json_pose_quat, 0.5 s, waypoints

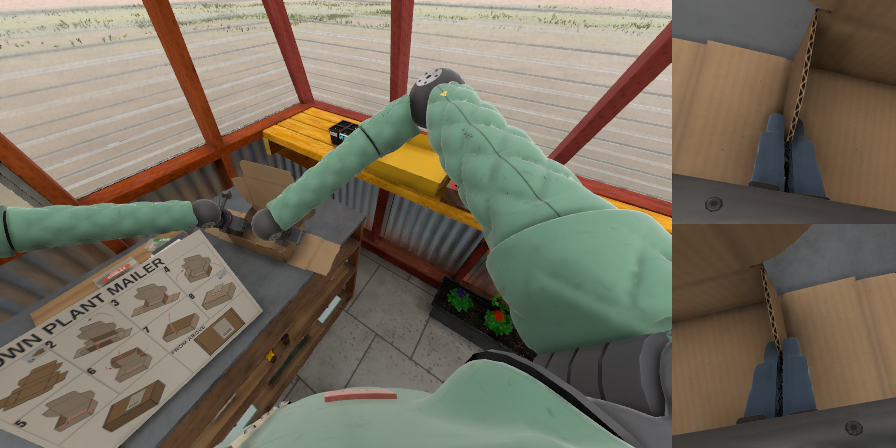R 671 11 847, 43 -30 -85, -57 -82 0, 2. L 794 198 824, 47 -33 -82, -57 -82 0, 3. Base. Head -13 47. Camera 141 -14 1477, 66 -15 -74, -22 -98 0
{"right": {"position": [0.671, 0.011, 0.847], "rotation": [0.083, 0.918, -0.288, 0.260], "gripper": 0.002}, "left": {"position": [0.794, 0.198, 0.824], "rotation": [0.090, 0.910, -0.287, 0.285], "gripper": 0.003}, "base": [0.000, 0.000, 0.000], "head": [-0.221, 0.822]}

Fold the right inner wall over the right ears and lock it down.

{"right": {"gripper": 0.024}, "left": {"position": [0.794, 0.198, 0.820], "rotation": [0.094, 0.909, -0.289, 0.286], "gripper": 0.000}}
